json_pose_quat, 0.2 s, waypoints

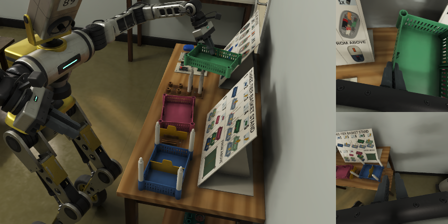R 456 -367 406, 63 43 -64, 56 -83 0, 15. L 464 519 223, 55 -1 -83, -2 -100 0, 3. Base. Camera 909 -804 920, -35 72 -60, 88 47 4
{"right": {"position": [0.456, -0.367, 0.406], "rotation": [0.124, -0.868, -0.263, -0.403], "gripper": 0.015}, "left": {"position": [0.464, 0.519, 0.223], "rotation": [0.001, 0.958, -0.008, 0.288], "gripper": 0.003}, "base": [0.000, 0.000, 0.000]}

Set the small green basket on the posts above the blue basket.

{"left": {"position": [0.461, 0.472, 0.234], "rotation": [0.023, 0.956, -0.075, 0.283], "gripper": 0.000}}
